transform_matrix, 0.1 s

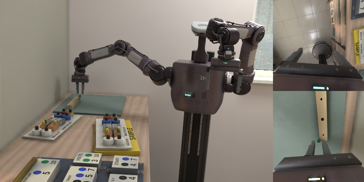R -78 -810 75, 1 1 -100, 27 -96 0, 23. L 493 137 318, 0 0 -100, 0 -100 0, 110. Base. Camera 1749 155 560, -93 -29 -22, -30 95 5
right matrix: 0.963 0.269 0.005 -0.078 0.269 -0.963 0.005 -0.810 0.006 -0.004 -1.000 0.075; gripper: 0.023
left matrix: 1.000 0.000 -0.001 0.493 0.000 -1.000 0.002 0.137 -0.001 -0.002 -1.000 0.318; gripper: 0.110
base: 0.000 0.000 0.000

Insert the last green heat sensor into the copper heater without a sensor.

right matrix: 0.963 0.269 0.005 -0.079 0.269 -0.963 0.005 -0.810 0.006 -0.003 -1.000 0.060
